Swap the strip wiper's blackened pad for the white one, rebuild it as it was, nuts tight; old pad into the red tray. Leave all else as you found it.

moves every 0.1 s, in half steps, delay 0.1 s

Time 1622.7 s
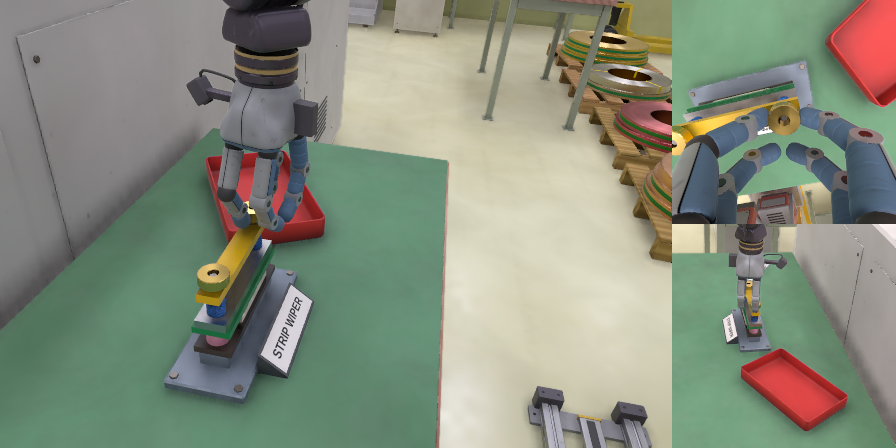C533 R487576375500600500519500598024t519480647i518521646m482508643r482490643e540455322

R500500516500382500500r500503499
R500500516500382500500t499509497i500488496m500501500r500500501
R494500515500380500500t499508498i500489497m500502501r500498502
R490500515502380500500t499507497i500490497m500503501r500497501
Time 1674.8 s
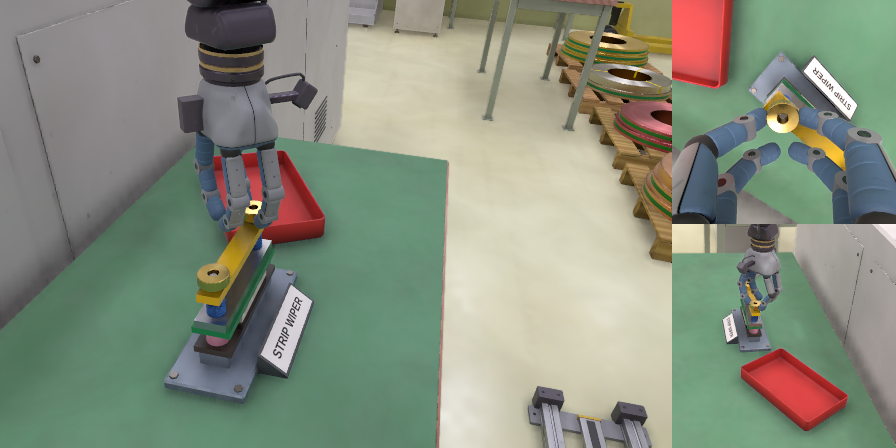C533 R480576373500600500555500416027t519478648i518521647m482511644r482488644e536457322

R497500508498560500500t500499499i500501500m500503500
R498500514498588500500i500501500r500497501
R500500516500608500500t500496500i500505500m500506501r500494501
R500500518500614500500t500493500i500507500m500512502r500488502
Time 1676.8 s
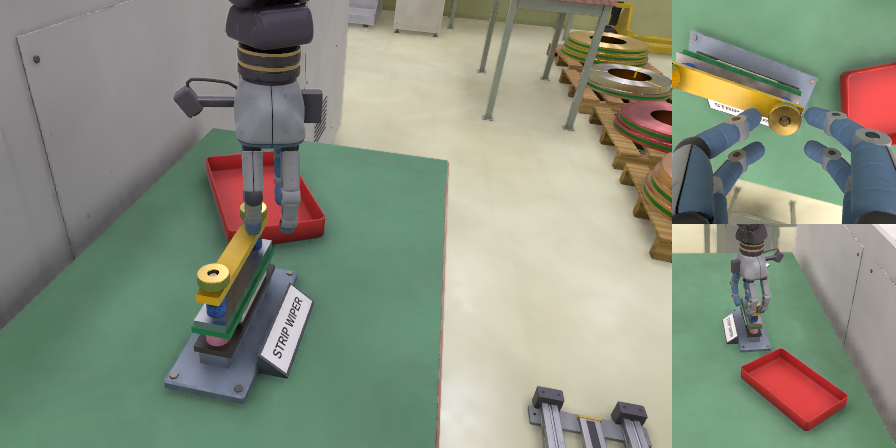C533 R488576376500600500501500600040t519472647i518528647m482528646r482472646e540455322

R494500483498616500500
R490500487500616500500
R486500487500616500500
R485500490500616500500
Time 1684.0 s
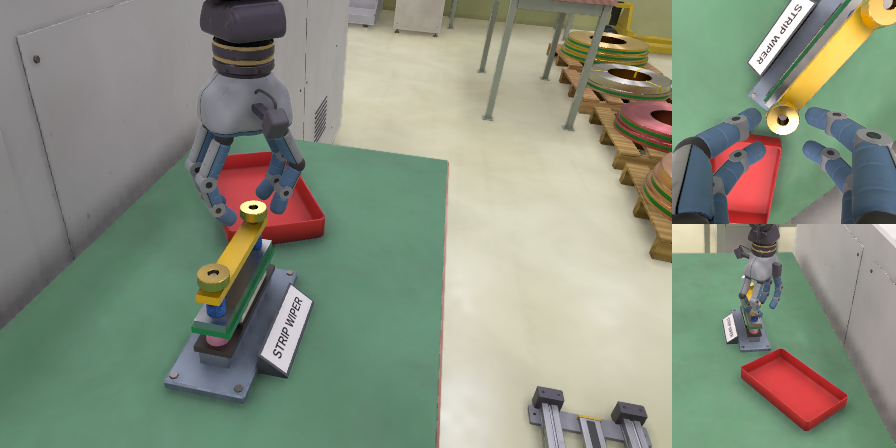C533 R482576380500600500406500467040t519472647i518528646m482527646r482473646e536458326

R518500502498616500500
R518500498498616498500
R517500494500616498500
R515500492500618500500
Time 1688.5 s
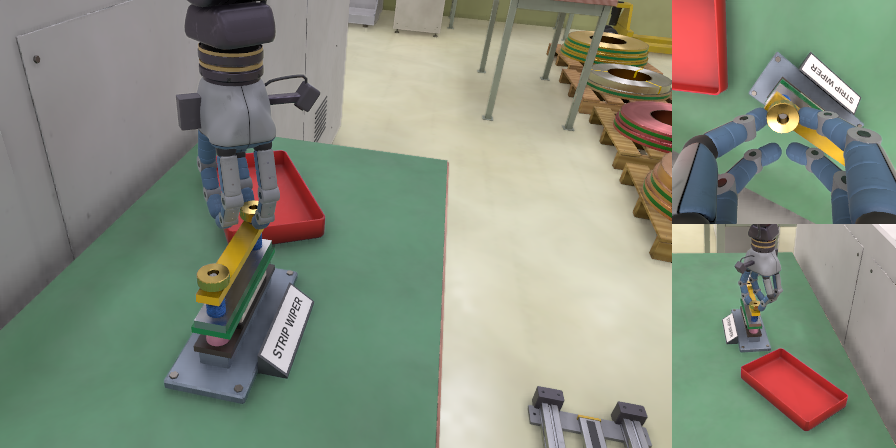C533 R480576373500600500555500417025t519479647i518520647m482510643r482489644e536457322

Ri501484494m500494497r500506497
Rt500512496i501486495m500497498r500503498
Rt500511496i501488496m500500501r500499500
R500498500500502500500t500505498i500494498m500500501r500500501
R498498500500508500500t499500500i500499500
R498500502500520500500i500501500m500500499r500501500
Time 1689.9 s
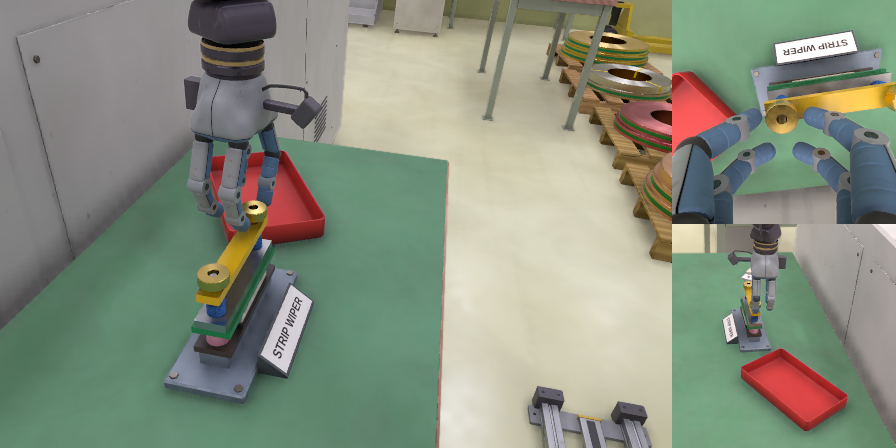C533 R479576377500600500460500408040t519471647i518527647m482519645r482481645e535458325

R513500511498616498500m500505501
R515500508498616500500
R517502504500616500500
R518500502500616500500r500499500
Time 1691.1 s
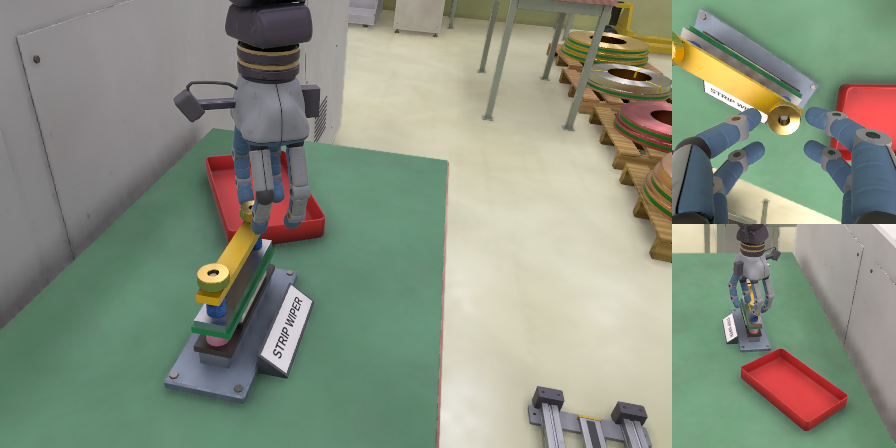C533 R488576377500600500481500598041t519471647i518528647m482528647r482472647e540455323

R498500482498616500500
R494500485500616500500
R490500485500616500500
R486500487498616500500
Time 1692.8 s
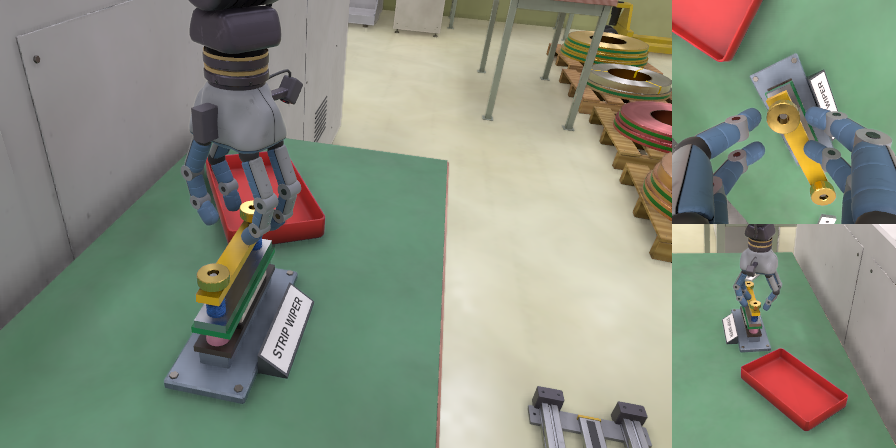C533 R481576372500600500583500445039t519472647i518528647m482527647r482473647e537456322

Rt500506500m500495500r500505500
Rt500506500i500494500m500495500r500505500
Rt500505500i500495500m500495500r500505500
Rt500502499i500498499m500499499r500501499
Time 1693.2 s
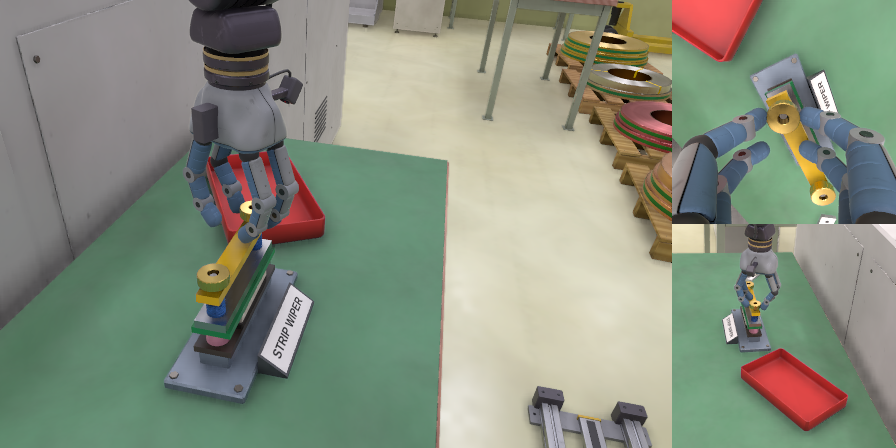C533 R481576372500600500583500445027t519479647i518522647m482521647r482479647e537456322

Rt500506498i500492497m500494498r500506498
Rt500510496i500486495m500489496r500511496
Rt500513495i500483494m500486495r500514495
hold
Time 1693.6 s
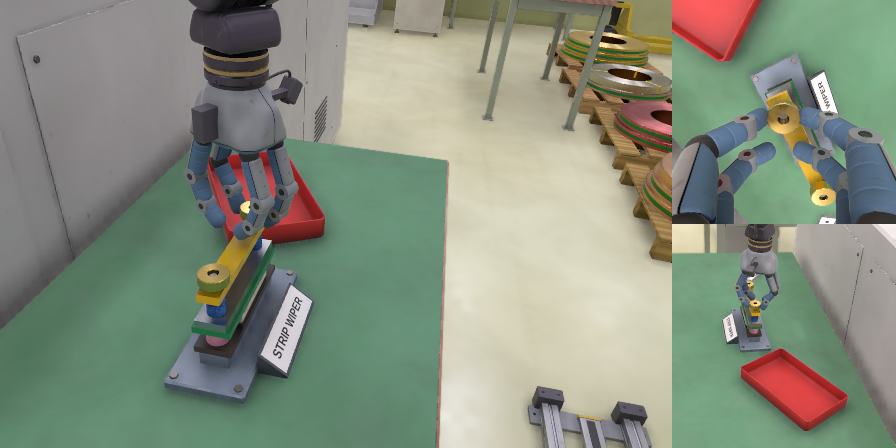C533 R481577372500600500583500445025t519480647i518520646m482511643r482488643e537456322

R502498500500496500500t500513496i500482494m500493498r500507498
R502498498500486500500
R504498498500468500500
R508498497500450500500t500512496i500484495m500499500r500501500
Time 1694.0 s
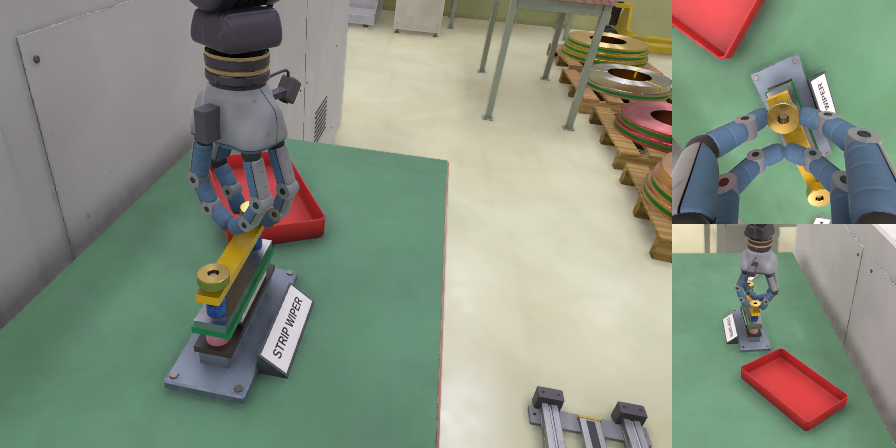C533 R481576372500600500589500454024t519480647i518520647m482507642r482493642e537456321

R512498497500426500500t499509497i500487496m500502501r500498501
R516500498502402500500t499507498i500490497m500505502r500495502
R516500500502388500500t499506498i500492498m500507502r500493502
R517500504500382500500t500505498i500493498m500507502r500493502
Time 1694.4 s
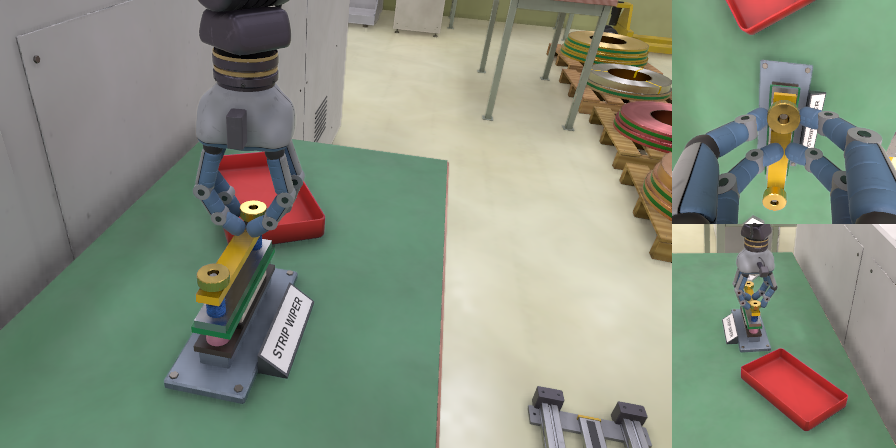C533 R484576371500600500599500514025t519480647i518521647m482510644r482489644e538455321

R517500506500382500500i500494499m500506502r500494502
R515500510500382502500t500506498i500490497m500501500r500499500
R512498515502382502500t499509497i500485495m500494498r500506498
R508500517502380500500t499511496i500481493m500490496r500510496
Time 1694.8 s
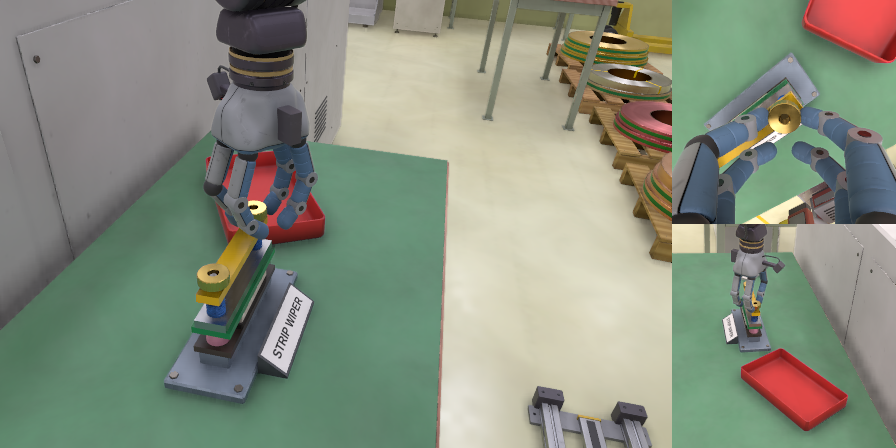C533 R487576373500600500557500582025t519480647i518521647m482514644r482486644e540455321

R506500515502380500500t499513496m500490497r500509497
R502500518500380500500t500512496i500483494m500495498r500505498
R500500516500382500500t499510496i500485494m500500501r500500501
R498500516500382500500t499507497i501488496m500504501r500497501
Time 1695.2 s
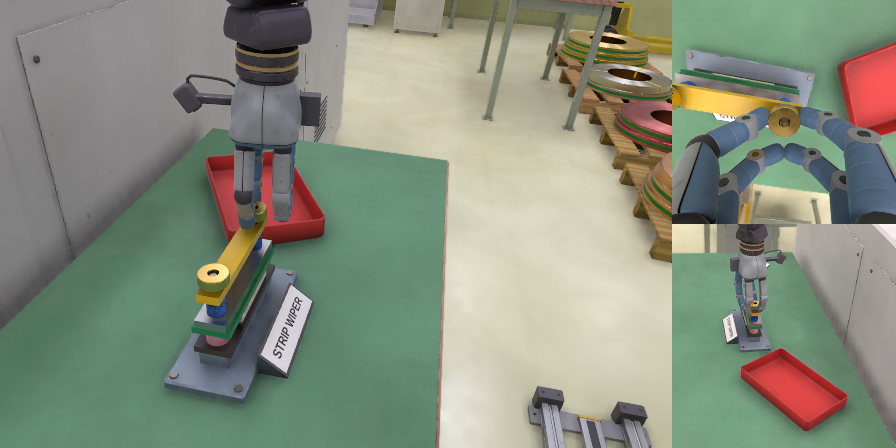C533 R487576377500600500478500597024t519481647i518521647m482507642r482493642e540456323

R492500515502380500500t499506498i501491497m500506502r500494502
R490500515502380500500t499505499i501492498m500507502r500493502
R489500511502380500500i501491497m500504501r500496501
R485500508500382500500t499507498i501490497m500501500r500499500
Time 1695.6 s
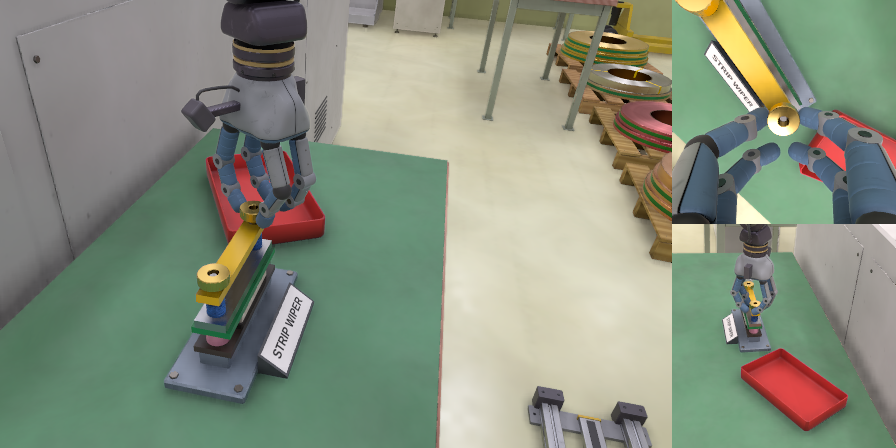C533 R485576379500600500413500549025t519480647i518521647m482513644r482487644e538457325

R483498506500382500500t499508497i501488496m500497499r500503499
R482500500500380500500t500507498i501490497m500499500r500501500
R482500498502380502500i501490497r500501500
R481500496502382502500t499509497i501489497m500499500r500501500
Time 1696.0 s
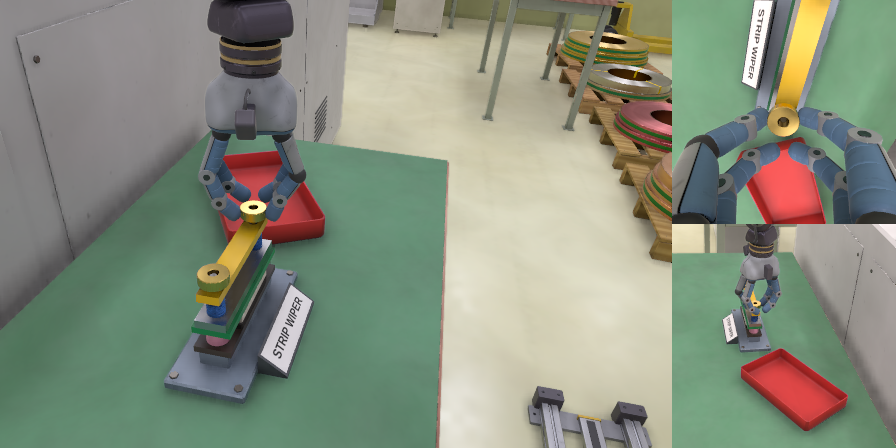C533 R482576380500600500405500469025t519480647i518520646m482512644r482488644e536458326

R485500492502382500500t499508497i501490497m500499500
R485500490502380500500t499509497i501490497
R490500483500380500500i501489497
R490498483500382502500i501489497
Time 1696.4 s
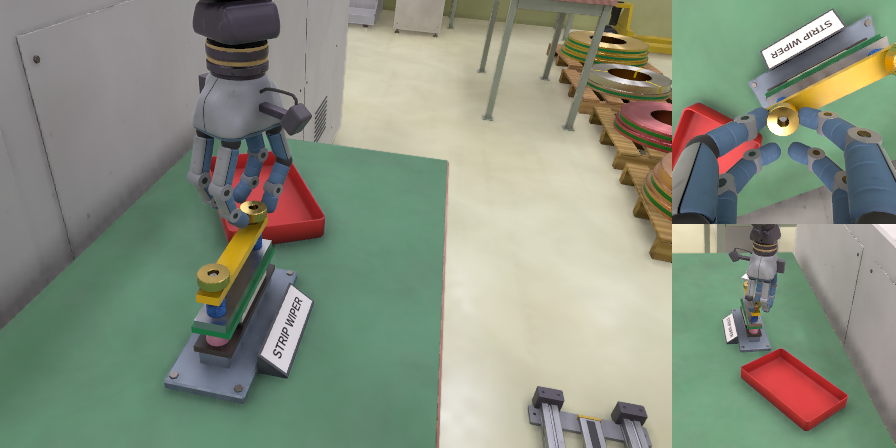C533 R480576378500600500458500409024t519480647i518520647m482511644r482489644e535458325

R496500482500382502500t499508497i501490497
R500500482502382502500i501490497m500501500r500499500
R500500484502394500500i501491497
R502500486502414500500t499507498i501492498m500503501r500497501
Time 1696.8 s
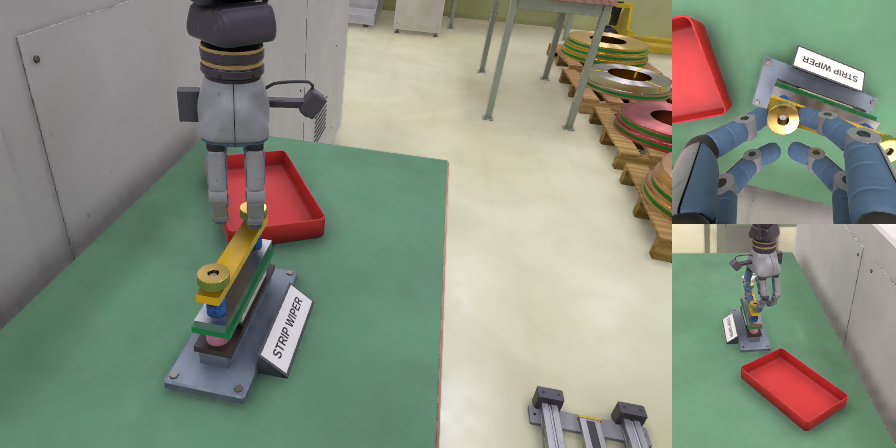C533 R479576374500600500536500407025t519479647i518520647m482511644r482488644e536457323

R503500492500444500500t499509497i501489496m500499499r500501499
R504498496500474500500t500512496i501485495m500495498r500505498
Ri501485495m500494498r500506498
Rt500514495i501484494m500494498r500506498
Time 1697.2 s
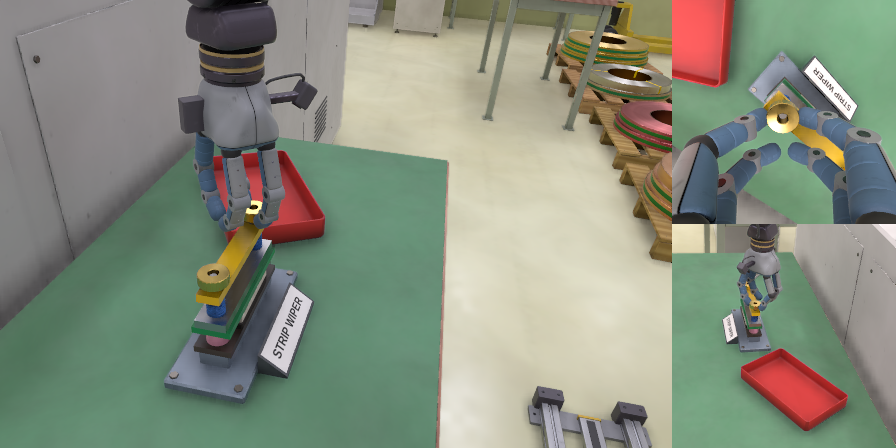C533 R480576373500600500558500419024t519479647i518519647m482509643r482491642e536457322

R500500500t499513496i501485495m500497499r500503499
R500500500500502500500t500506498i501492498m500499500r500501500
R500500500500508500500t500499500i500499500m500502500r500498500
R498498502500520500500i500501500
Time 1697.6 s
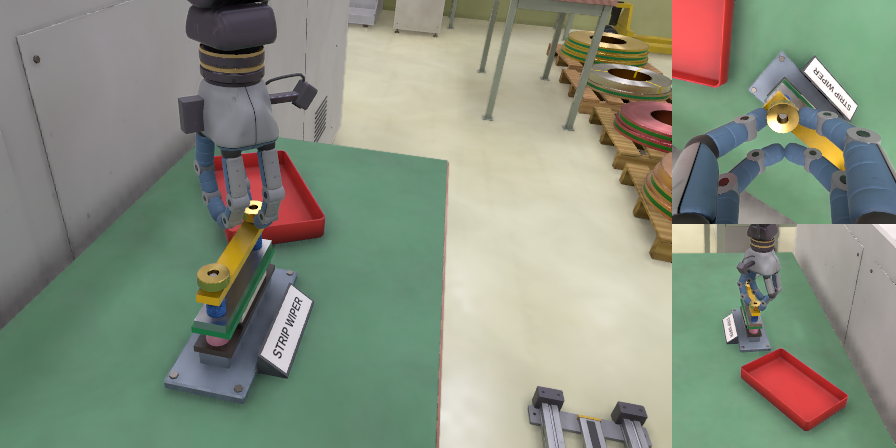C533 R480576373500600500557500418024t519479647i518520647m482507642r482493642e536457322

R497500506500536500500t500499500m500503500r500497500
R497500510498560500500i500501500
R497500512498586500500t500499500i500501500m500502501r500498501
R498500514498604500500t500495500i500504500m500506501r500494501
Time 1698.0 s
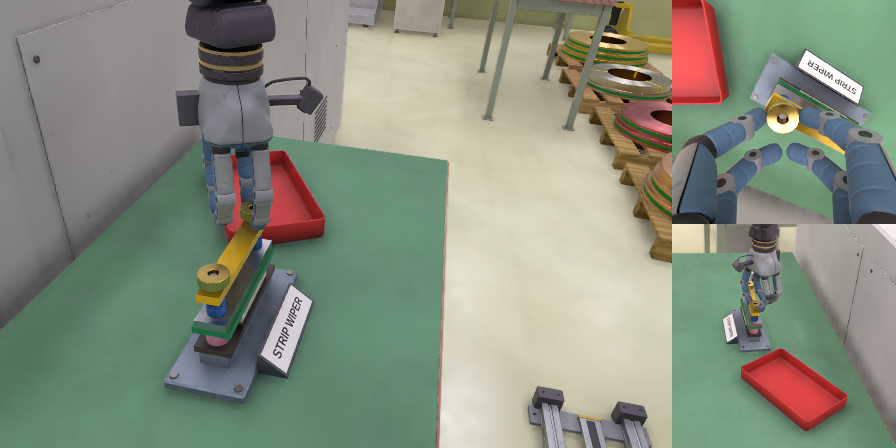C533 R479576375500600500519500402029t519477647i518522647m482510642r482490642e536457323

R500500516500612498500t500493500i500507500m500514503r500487503
R504500518500614498500m500515503r500486503
R508502515500614500500t500498500m500512503r500488503
R512502515500614500500i500501500m500507502r500493502
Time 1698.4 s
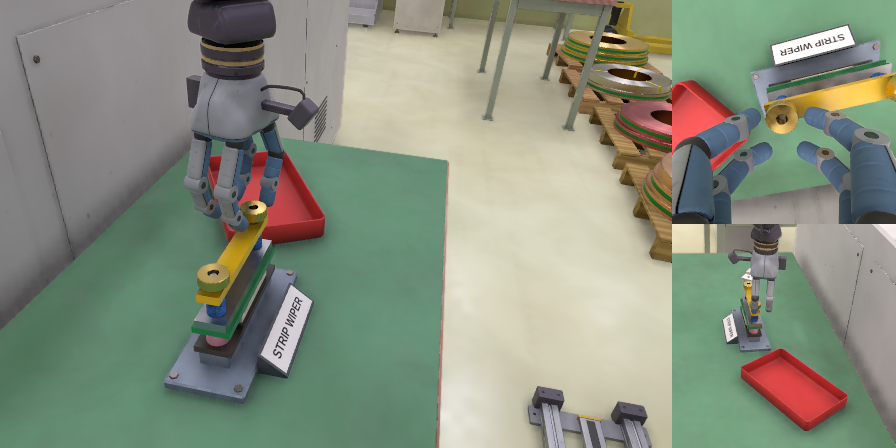C533 R479576378500600500453500412041t519471647i518528647m482522645r482478645e535458325

R514500513498614500500t500501500m500504501r500496501
R515500508498614500500t500501499
R517500504500614500500r500498500
R516500502500614500500
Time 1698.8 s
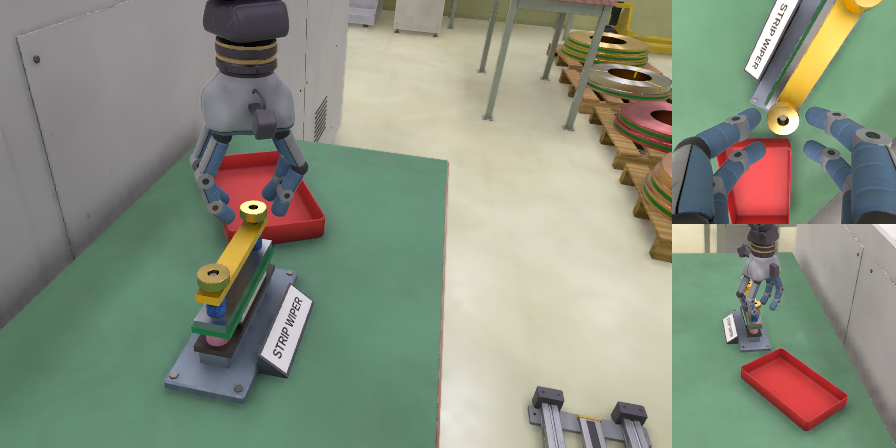C533 R482576380500600500404500473041t519472647i518528647m482527647r482473646e536458326

R518500500498614500500
R516500496498614500500
R515500492500614500500
R513500488500614500500
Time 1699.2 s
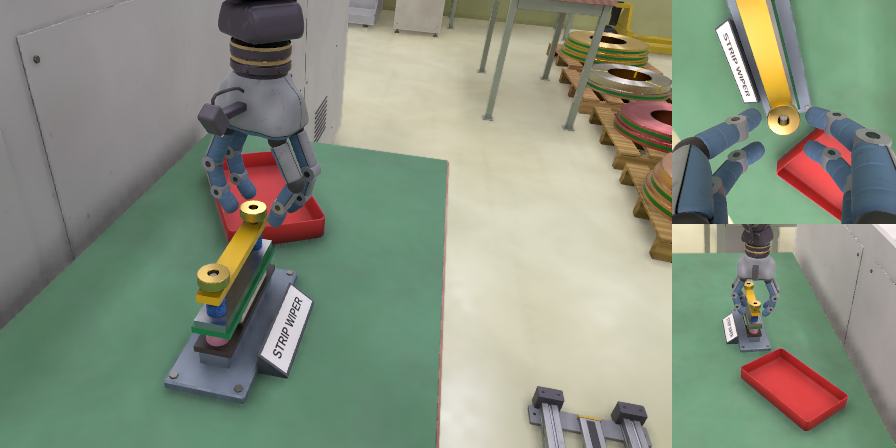C533 R485576380500600500413500550040t519472646i518528647m482528647r482472646e538457325

R511500487498614500500
R507500489498590500500
R503500494500548498500
hold
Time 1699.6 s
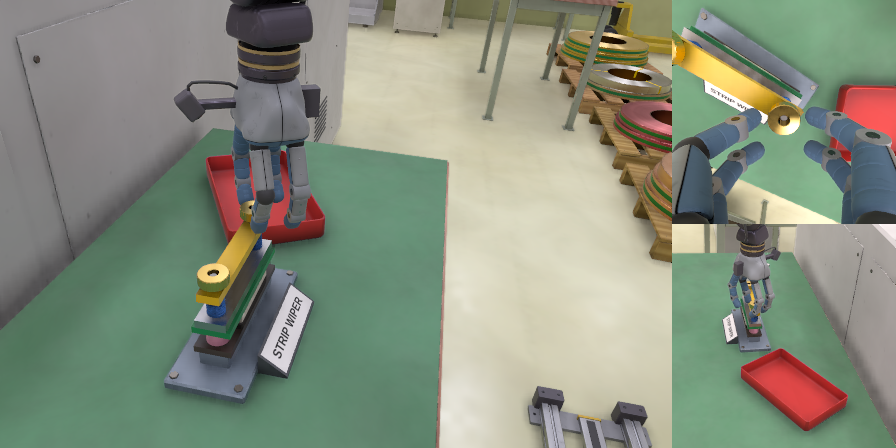C533 R487576377500600500467500594040t519472646i518528647m482528647r482472646e540456323

R500500500500500500500
hold
hold
Rt500503500i500495499m500496500r500503500
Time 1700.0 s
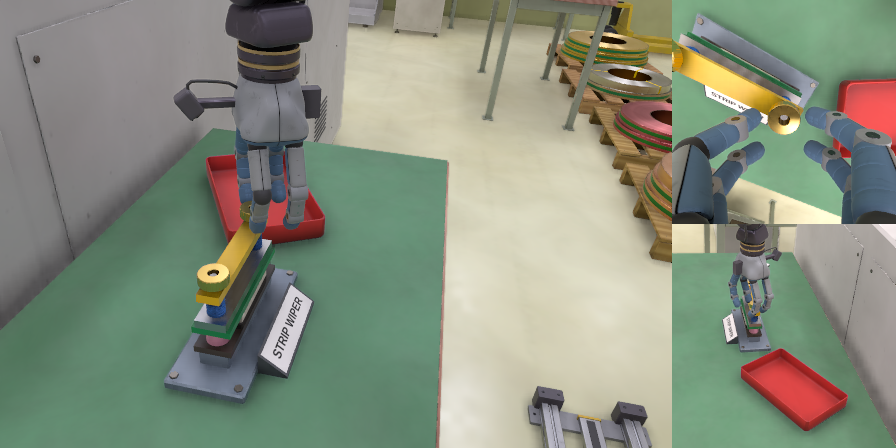C533 R487576377500600500467500594040t519472646i518528647m482528647r482472646e540456323

Rt500506500i500494499m500495500r500507500
Rt500509500i500494500m500495500r500510500
Rt500504500i500495500m500495500r500505500
Rt500504500i500496500m500495500r500505500
Rt500502499i500497499m500497499r500502499
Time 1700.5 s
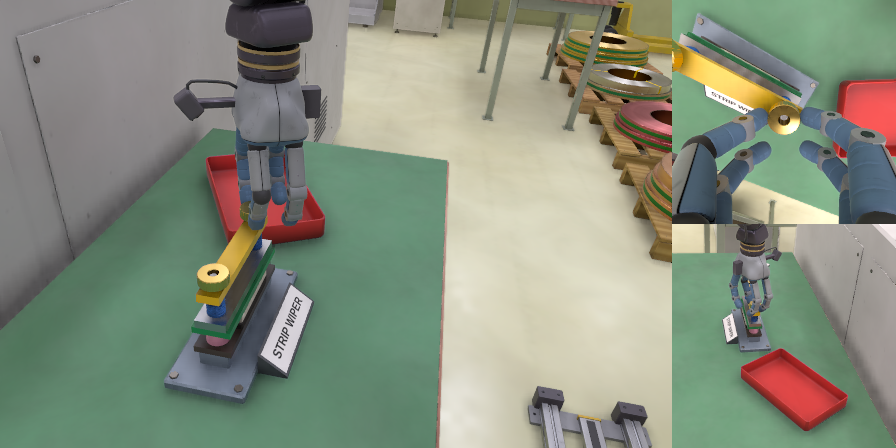C533 R487576377500600500467500594028t519479646i518522647m482522647r482480647e540456323

Rt500506498i500492497m500493497r500508497
Rt500508497i500488496m500490496r500511496
R500500500500496500500
R500500502500486500500t500509497i500487496m500493498r500507498
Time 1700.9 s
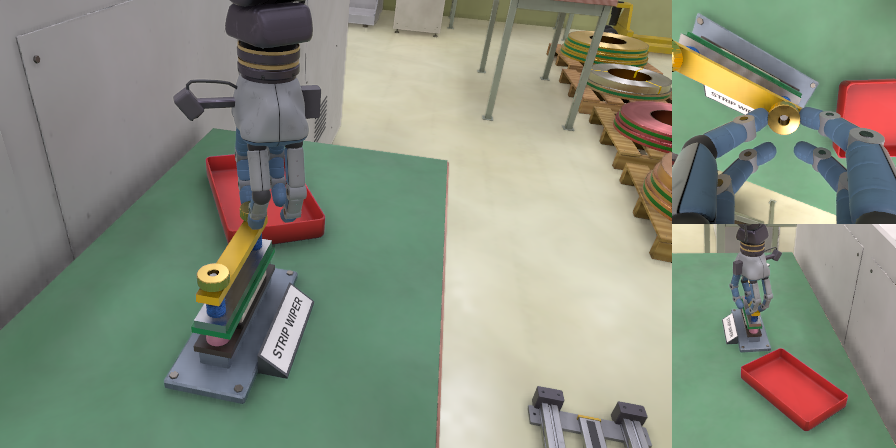C533 R487576377500600500467500594026t519480646i518521646m482515644r482486644e540456323

R498500504500468500500
R497500506500448500500i500486496
R493500509500426500500t499510497m500498499r500502499
R489500511500404500500t499511497i500484495m500497499r500503499
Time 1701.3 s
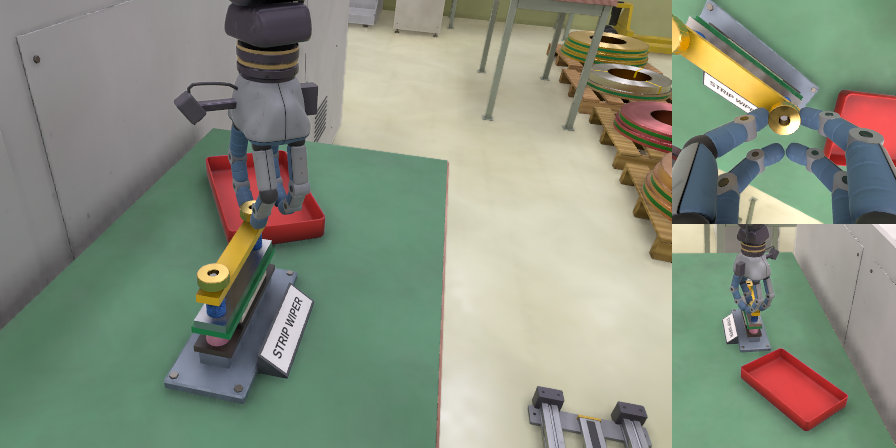C533 R487576378500600500443500582024t519480646i518521646m482509642r482493642e539456324

R485500510500390500500t499511496i500483494m500496498r500504498
R485500508502382500500m500496499
R485500508502382502500t499511496i500485494m500498499r500502499
R485498506502382502500
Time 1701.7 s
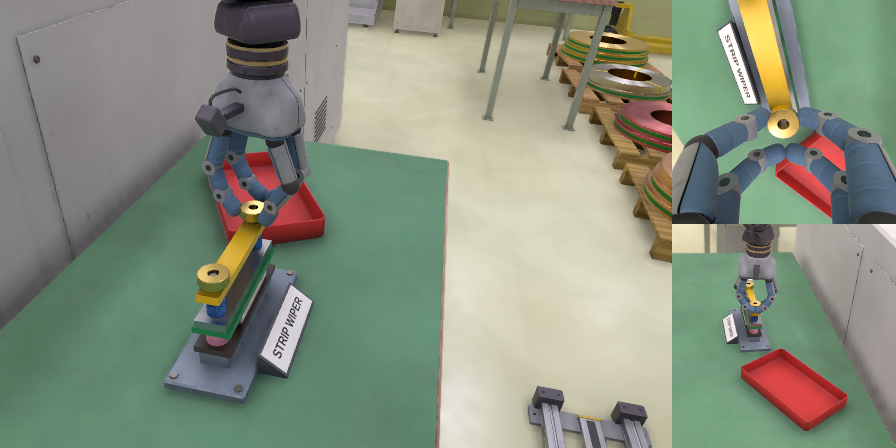C533 R484576379500600500402500519023t519481646i518519646m482507642r482494642e537458325

R482498500502382500500t499510497i500486496m500499500r500501500
R482498498502380500500
R483500492500380500500
R485500490500382502500i501487496
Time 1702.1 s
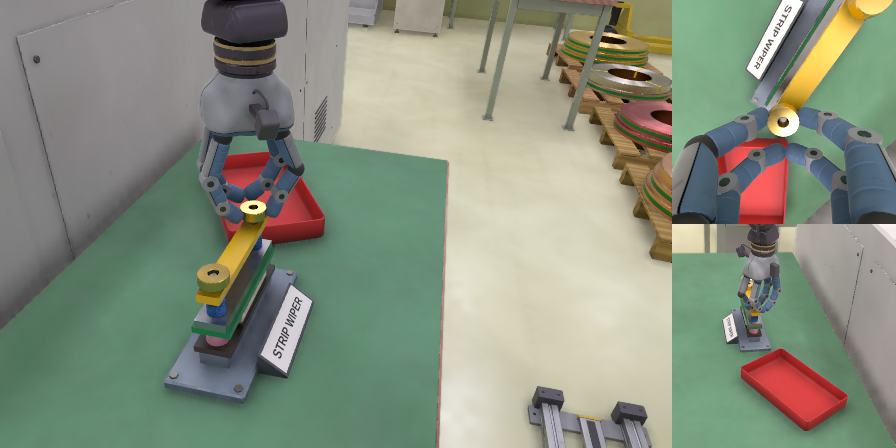C533 R481576379501600500413500450023t519480646i518520646m482508642r482494642e536458325

R490500485500382502500t499509497i501488496m500501500r500499500
R490500485502382502500t499508497i501490496m500502501r500498501
R494500483502382502500i501491497m500503501r500497501
R500500480502382500500t499507498i501492498m500504502r500496502
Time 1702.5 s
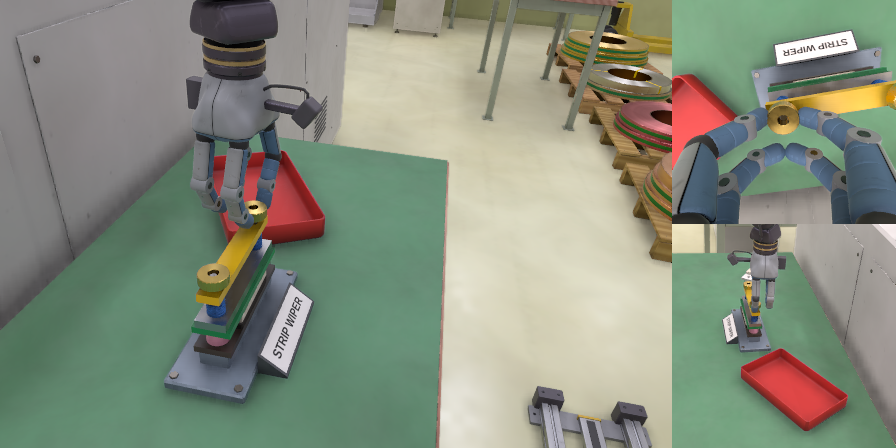C533 R479576376500600500488500401025t519479647i518520646m482509643r482493643e535458324

R502500484500394500500t499510497i501489497m500499500r500501500
R505500487500414500500t500508497i501492497m500501500r500499500
R505500491500444500500i501492497m500501500r500499500
R502500496500474500500t500505498i501494498m500504501r500496501
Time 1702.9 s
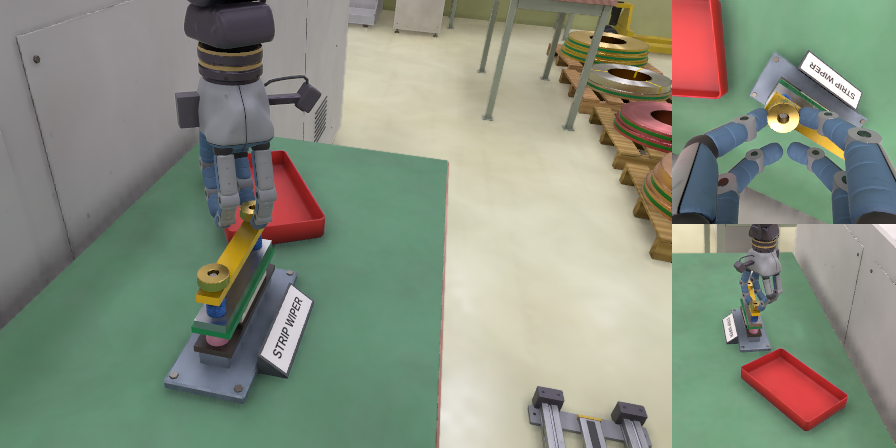C533 R480576374500600500553500415025t519479647i518520647m482510643r482491643e536457322

R500500498t499506498i501494498
Rt499508498i501491498m500499500r500501500
Rt499510497i501489497m500496499r500504499
R500500500500504500500t500505498i500495498m500498499r500502499
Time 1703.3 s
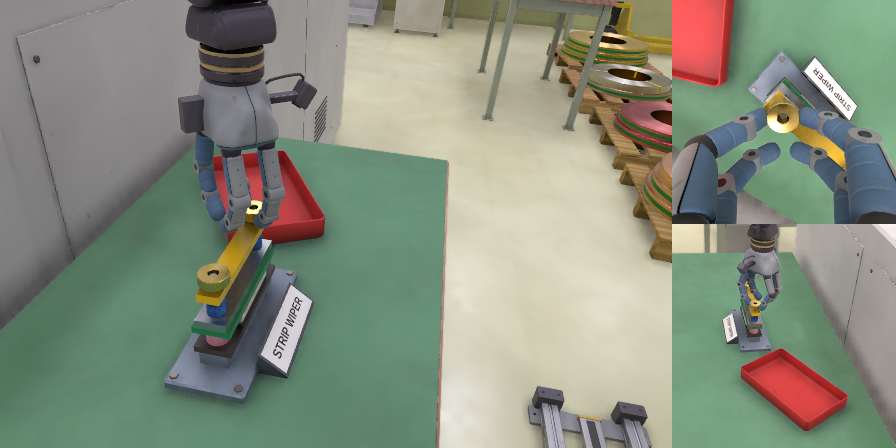C533 R480576373500600500558500418024t519480647i518520646m482512644r482490644e536457322

R500500500500508500500t501500500i500501500m500501500r500499500
R498500502500520500500t500499500m500503501r500497501
R498500504500534500500t500499500i500501500m500504501r500496501
R497500508500558500500i500501500
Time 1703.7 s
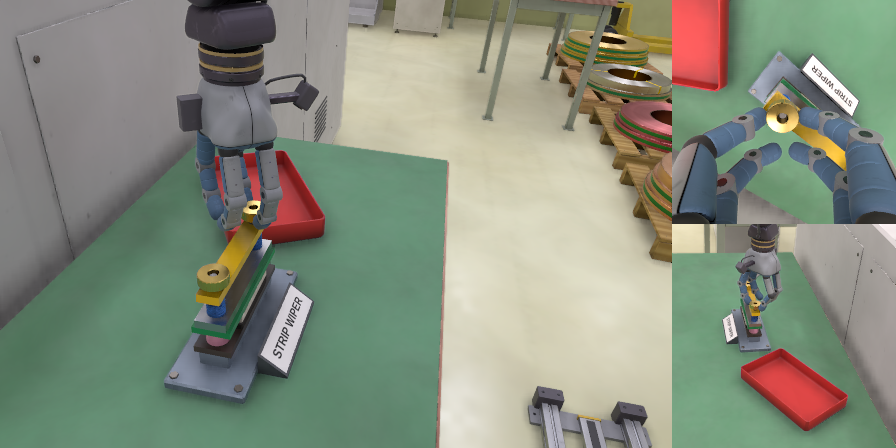C533 R479576374500600500546500411028t519478647i518521647m482513644r482489644e536457323

R497500512500586500500t500499500i500502500m500503500r500497500
R498500516498606500500t500496499i500505500m500506500r500494500
R500500518498614500500t500493499i500506500m500511501r500488501
R504500518500614500500t500494500m500511502r500488502
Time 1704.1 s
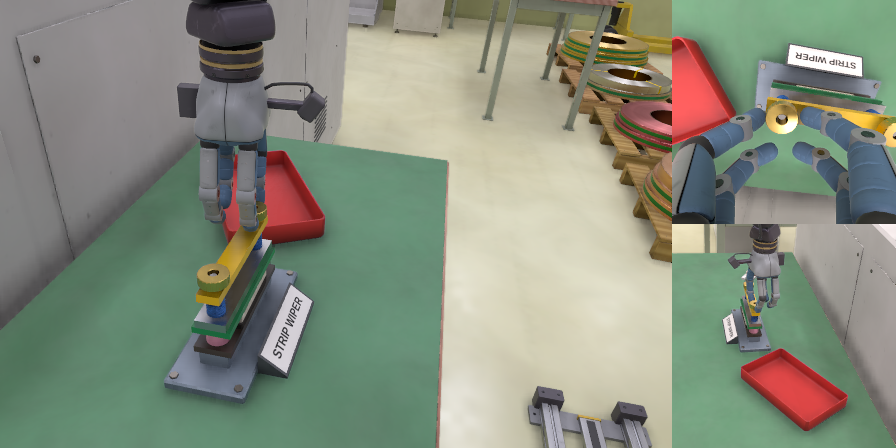C533 R479576376500600500491500400033t519475646i518524647m482517644r482484644e535458324

R508500515500614498500t500498500r500490502
R512500513498614500500m500505501
R514502513498614500500
R515500508500614500500
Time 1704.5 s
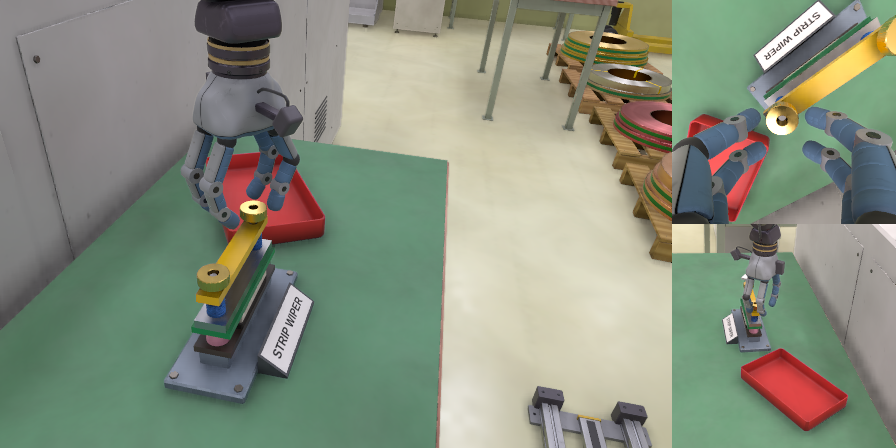C533 R481576379500600500416500446041t519471646i518528647m482527646r482473646e536458326

R515500506500612498500
R516500502500612500500
R518500500498614500500
R517500494498614500500
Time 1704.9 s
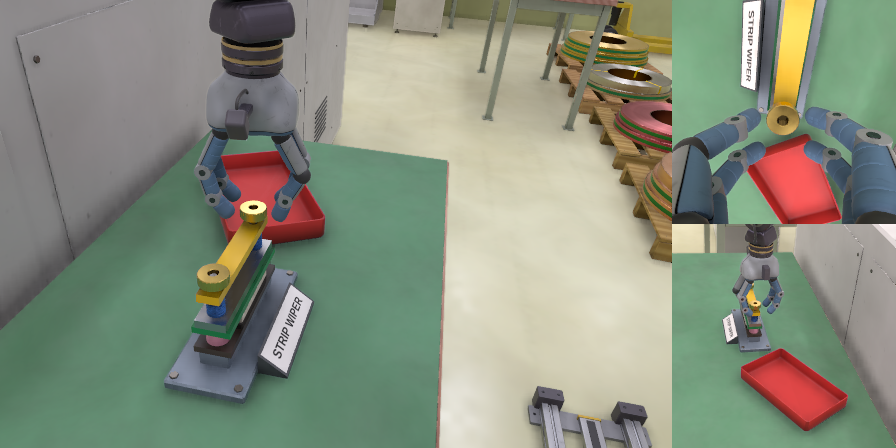C533 R484576380500600500402500522041t519471646i518528647m482528646r482473646e538457325

R515500492498614500500
R513500488500614500500
R511500489500614500500
R508500485500614500500
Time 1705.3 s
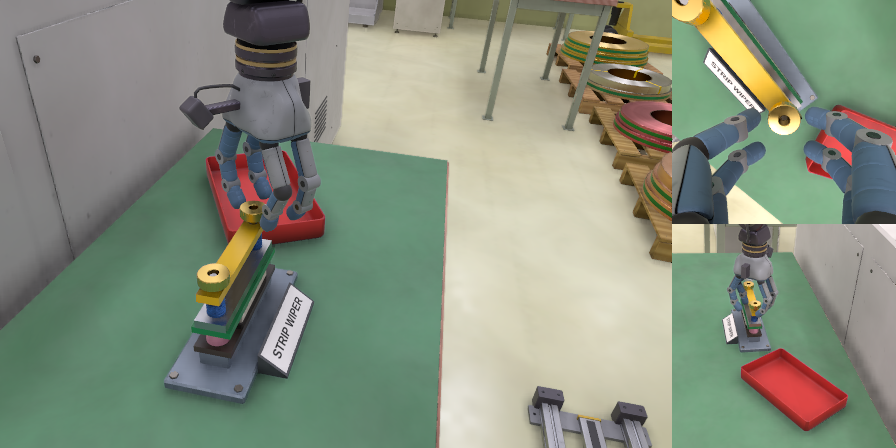C533 R487576378500600500447499585041t519471646i518528647m482528646r482473646e540456324

R504500483498614500500
R500500482498614500500
R498502482498612498500
R496500484498612498500
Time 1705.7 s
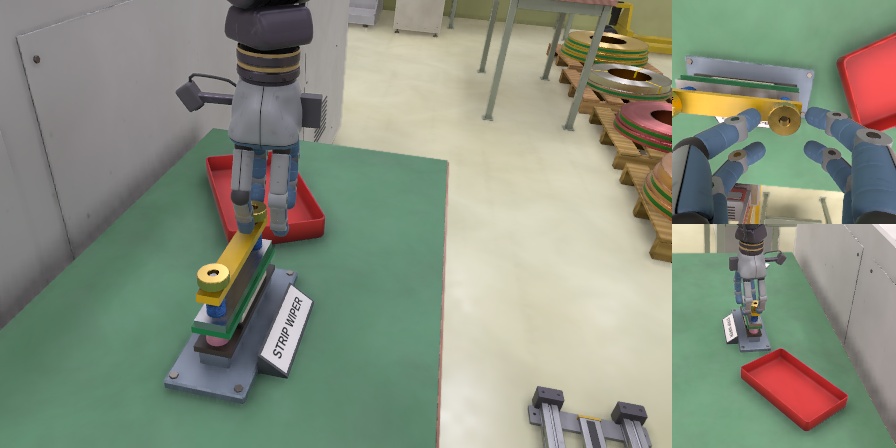C533 R487576375500600500524500597041t519471646i518528647m482528646r482473646e540455322

R492500485500614500500
R488500487500614500500
R487500489500614500500
R485500494498614500500
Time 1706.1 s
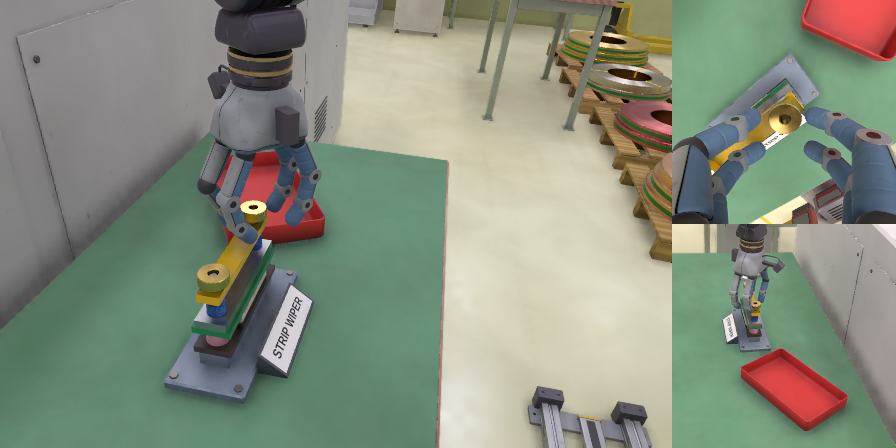C533 R485576372500600500586500551041t519471646i518528647m482528646r482473646e539455321

R483500494498614500500
R482500498498614500500
R482500502500614500500
R488500503500590500500
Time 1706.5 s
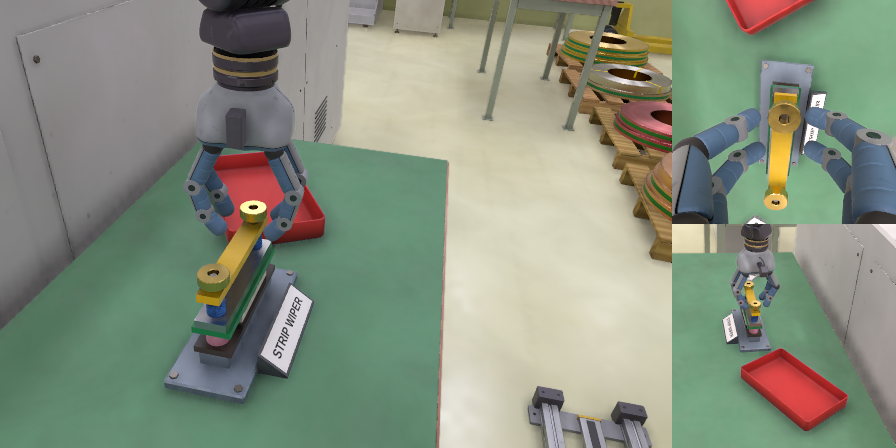C533 R482576372500600500596500474041t519471646i518528647m482528646r482473646e538456321

R494500501500548500500
R498500500
hold
hold
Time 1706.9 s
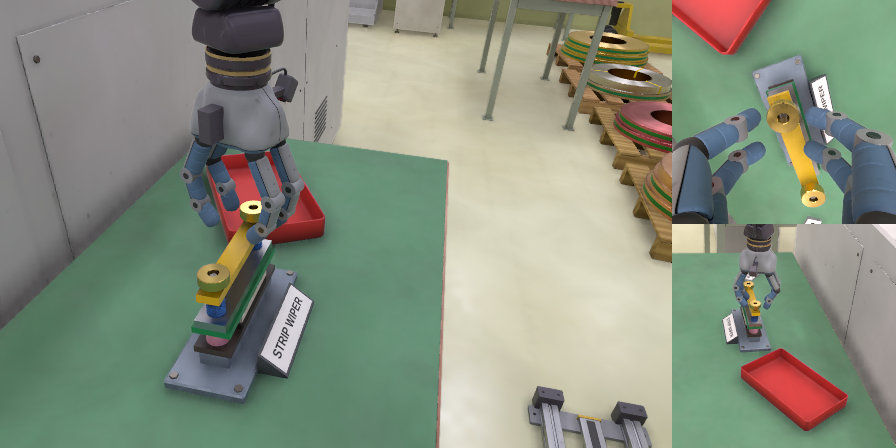C533 R481576372500600500589501454041t519471646i518528647m482528646r482473646e537456321

Rt500503500i500496500m500497500r500503500
Rt500506500i500495500m500494500r500504500
Rt500509500i500495500m500491500
Rt500504500i500495500m500496500r500504500
Rt500504500i500495500m500496500r500504500
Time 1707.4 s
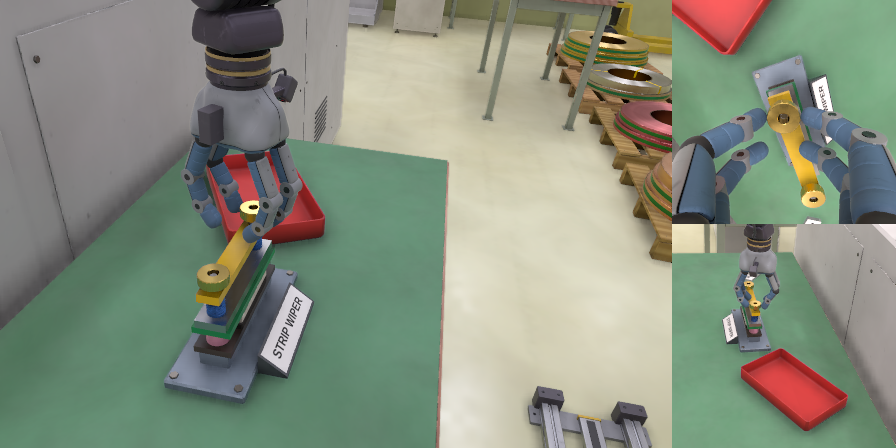C533 R481576372500600500589501454028t519479646i518523647m482521646r482477646e537456321

Rt500499500i500495500m500497500r500504500
Ri500499500r500504500
Rt500503499i500494498m500496499r500504499
Rt500509498i500488496m500491497r500509497
